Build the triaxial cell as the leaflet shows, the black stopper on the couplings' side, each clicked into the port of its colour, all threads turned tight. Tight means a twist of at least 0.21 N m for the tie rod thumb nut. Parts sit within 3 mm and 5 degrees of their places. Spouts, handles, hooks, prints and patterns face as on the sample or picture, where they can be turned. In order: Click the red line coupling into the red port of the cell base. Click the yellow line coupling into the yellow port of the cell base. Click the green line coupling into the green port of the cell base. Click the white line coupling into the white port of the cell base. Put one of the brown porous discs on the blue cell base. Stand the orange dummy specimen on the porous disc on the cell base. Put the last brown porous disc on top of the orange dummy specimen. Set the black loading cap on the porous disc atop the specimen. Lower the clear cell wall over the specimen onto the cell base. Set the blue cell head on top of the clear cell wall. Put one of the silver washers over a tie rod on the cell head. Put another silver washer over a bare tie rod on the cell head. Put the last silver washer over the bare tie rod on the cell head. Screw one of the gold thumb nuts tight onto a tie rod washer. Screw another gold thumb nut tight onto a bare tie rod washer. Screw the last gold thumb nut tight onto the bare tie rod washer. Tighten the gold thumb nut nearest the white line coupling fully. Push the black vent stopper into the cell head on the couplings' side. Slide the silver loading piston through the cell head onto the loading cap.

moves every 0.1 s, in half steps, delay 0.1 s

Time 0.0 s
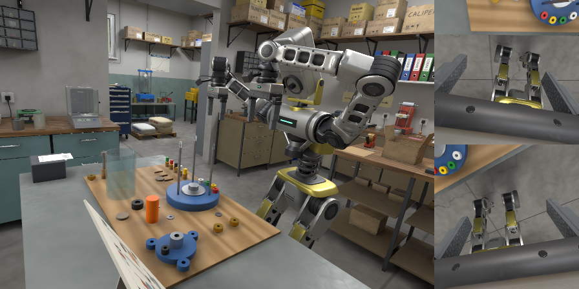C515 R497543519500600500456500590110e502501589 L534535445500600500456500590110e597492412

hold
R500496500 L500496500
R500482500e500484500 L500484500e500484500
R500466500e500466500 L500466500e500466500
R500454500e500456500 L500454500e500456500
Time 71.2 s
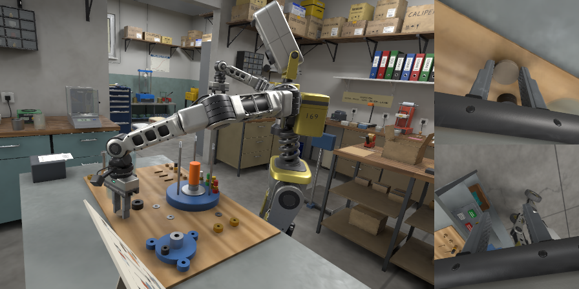C515 R498541623500600500588500548047e563508647 L433606419499600500419499559036e500522417

L530428524501506497500
L543420535501508497500
L549416541500508500500e546456460
L551414540500506500500e546462464
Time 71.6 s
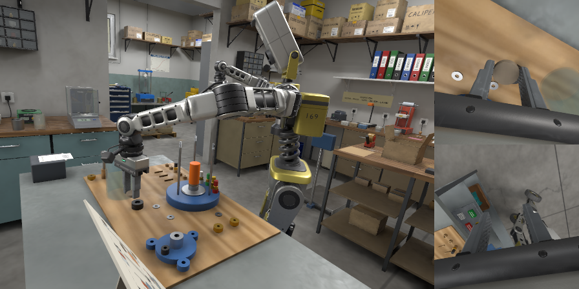C515 R498541623500600500588500548047e563508647 L441589426499600500422500563036e508513408

L551414540502506499500
L549416541501508497500
L549416541499508498500
L549414541499508498500
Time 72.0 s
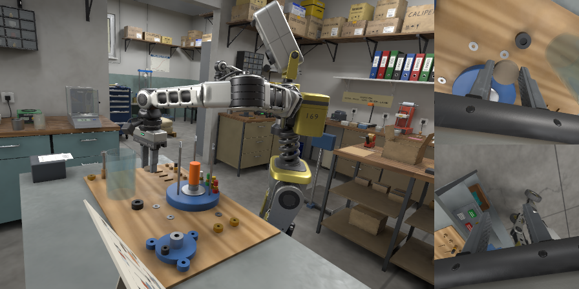C515 R498541623500600500588500548047e563508647 L452571434499600500426500567036e517508403

L551416540502508499500
L552420542502508499500
L548436539501506497500
L544454537501506497500
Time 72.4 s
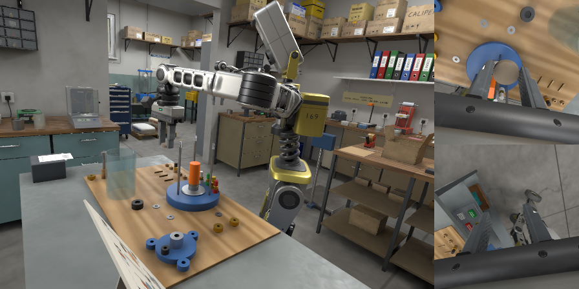C515 R498541623500600500588500548047e563508647 L463554443499600500429500571036e521506400

L542478536501508497500
L542494536500508500500
L540498533500506500500e506492499
L535496528500504500500
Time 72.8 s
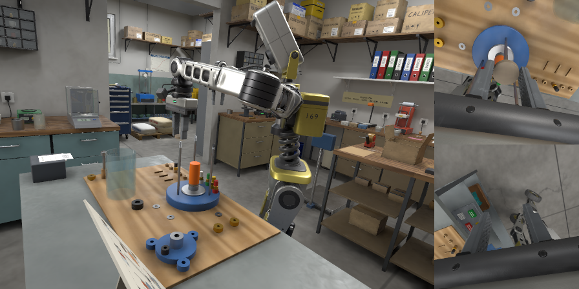C515 R498541623500600500588500548047e563508647 L472551450500600500433500574036e523505400

L527508524502504499500
L525528520502504499500
L527554524500504500500
L531572526500504500500
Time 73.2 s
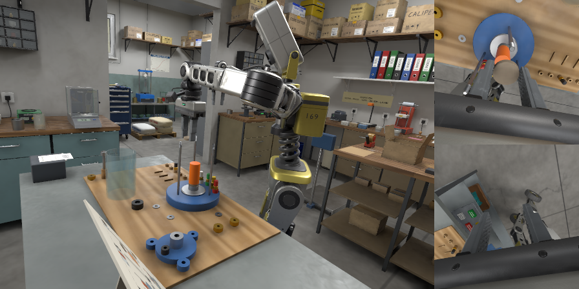C515 R498541623500600500588500548047e563508647 L478557455500600500435500576036e523506399

L527576524500504500500
L518568515
L511550507500502500500
L504530502
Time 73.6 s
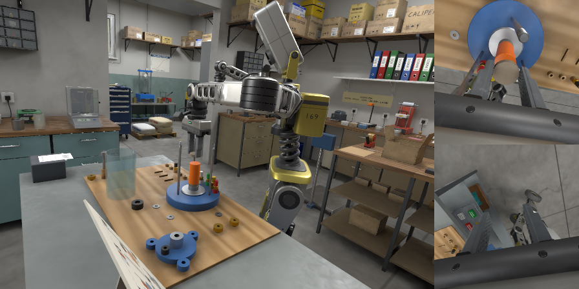C515 R498541623500600500588500548047e563508647 L482571459500600500437500578036e522510399

L500514500
hold
hold
hold
L500506500
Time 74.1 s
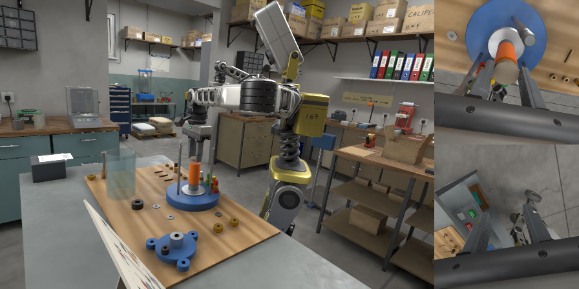C515 R498541623500600500588500548047e563508647 L482573459500600500437500578036e522510399

L500514500
L500516500
L499512498
L500506500
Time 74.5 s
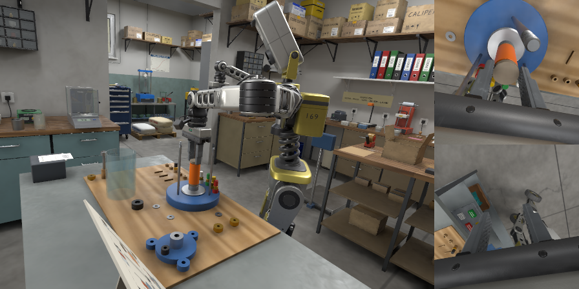C515 R498541623500600500588500548047e563508647 L482576459500600500437500578036e522511399

L500502500
hold
hold
L500502500502500499511
hold
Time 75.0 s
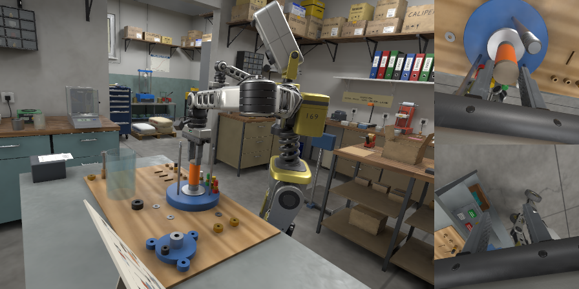C515 R498541623500600500588500548047e563508647 L482576459500600500437500578047e522511399

L500500500500500500500
hold
L500494500
L500482500
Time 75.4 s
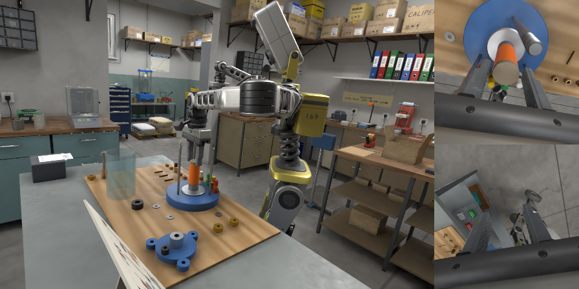C515 R498541623500600500588500548047e563508647 L482576459500600500437500578047e522511399

L496466498500494500500
L490450494500484500500
L483448491500474500505
L479458487500466500500e499484503
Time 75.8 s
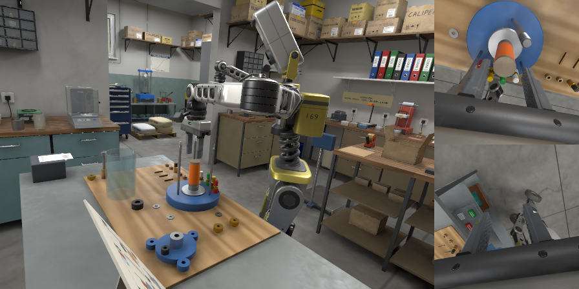C515 R498541623500600500588500548047e563508647 L480566458500600500429500571052e523509399

L474468487500462500500
L474472487500462500500
L477474488499462498500
L476474486500462500500
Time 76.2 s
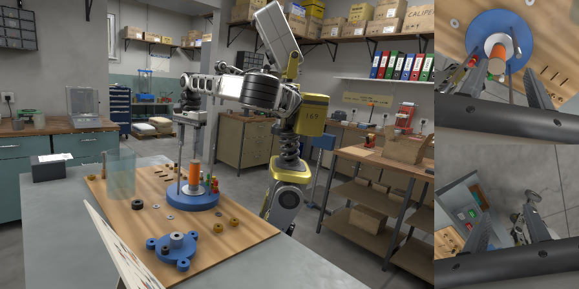C515 R498541623500600500588500548047e563507647 L475560455500600500412500548052e522507400

L476476486500462500500
L476478486500462500500
L476478486500462500500
L476478486500462500500
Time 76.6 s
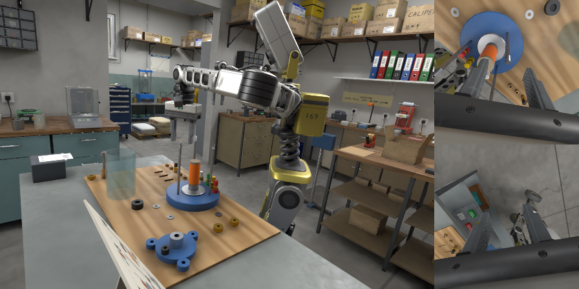C515 R498541623500600500588500548047e563507647 L470555452500600501402500521052e521505401

L476480486498462501500
L477484488498462501500
L477488488500462500500e494488506
L476494486500462500500e492490507
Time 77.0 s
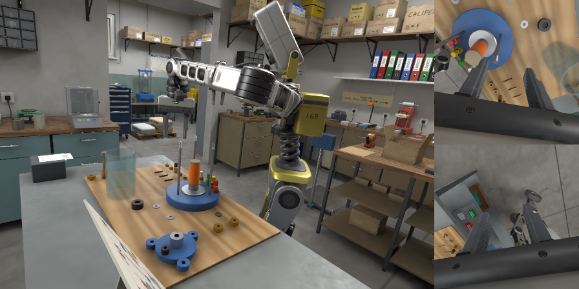C515 R498541623500600500588500548047e563507647 L465551449500600500400500492052e519503402

L474500487500462500500e492492507
L476510486500462500500
L476520486500464500500
L476528486500464500500
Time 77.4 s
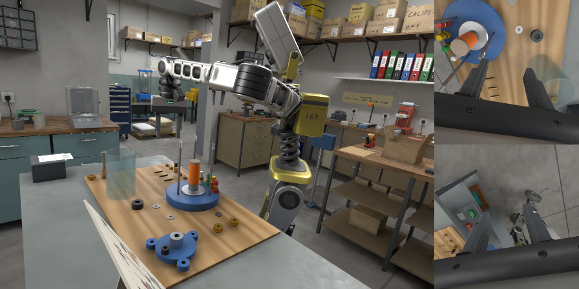C515 R498541623500600500588500548047e563508647 L459553446500600501406500465052e517503403

L476536486500462500500
L476542486498462501500
L476546486498462501500
L476550486500462500500
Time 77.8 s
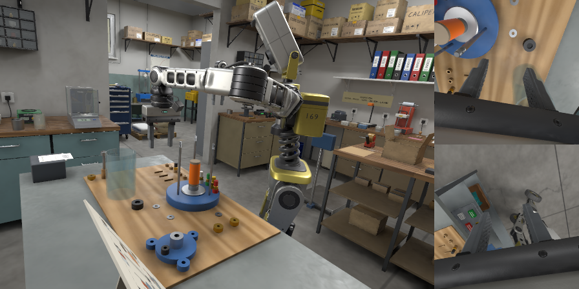C515 R498541623500600500588500548047e563508647 L454562443500600500420500440052e515504404

L476552486500462500500
L477554488500462500500
L477554488501462502500
L476556486501462502500e482504513
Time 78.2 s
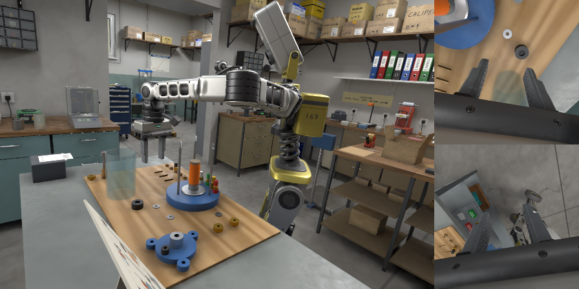C515 R498541623500600500588500548047e563508647 L449573440500600500441501419052e512507406

L476556486500462500500e478508515
L474556487498462501500e477516516
L477560488498462501500e478516517
L476560486500462500500
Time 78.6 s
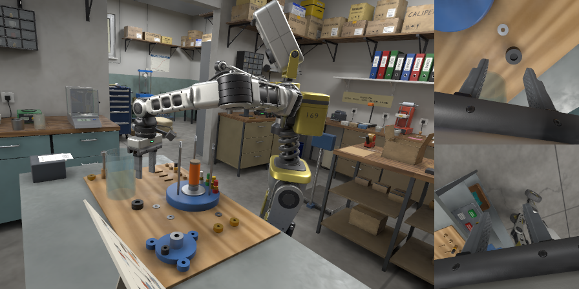C515 R498541623500600500588500548047e563507647 L444586437500600500466500406052e507509410

L477560488501466502500
L481562490501470502500
L486556492500478500500
L494542497
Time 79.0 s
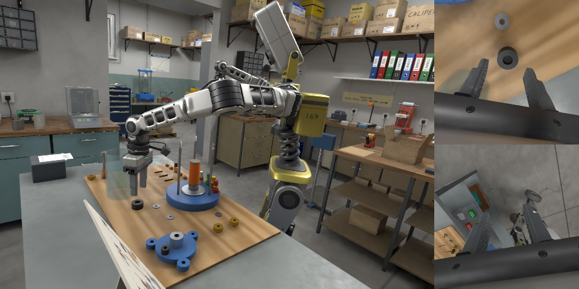C515 R498541623500600500588500548047e563508647 L440599435501600500488500401052e502515414

L499524498
L502510499
L500502500
hold
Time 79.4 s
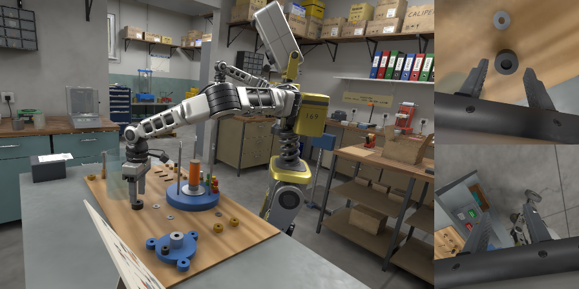C515 R498541623500600500588500548047e563508647 L439602435500600500489500401052e501516415

hold
L500506500
L500516500500498500500
L500528500
L500534500
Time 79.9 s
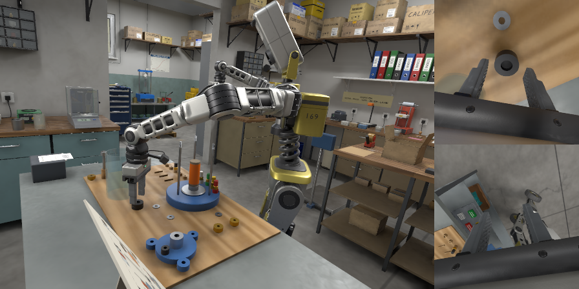C515 R498541623500600500588500548047e563508647 L439605435500600500489500401052e501517416

L500528500
L500518500
hold
hold
